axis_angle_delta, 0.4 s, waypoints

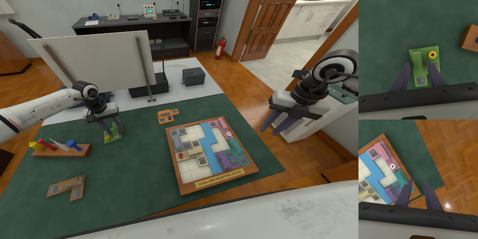R 349 -410 948, 0 0 -100, -54 -84 0, 34. L 556 263 811, 0 0 -100, -21 98 0, 46. Base. Camera 145 -13 1342, 62 -11 -77, -17 -99 0

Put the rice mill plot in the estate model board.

left position: 0.0 0.0 -0.6; rotation: -0.15 -0.67 -0.73 0.6; gripper: 0.6
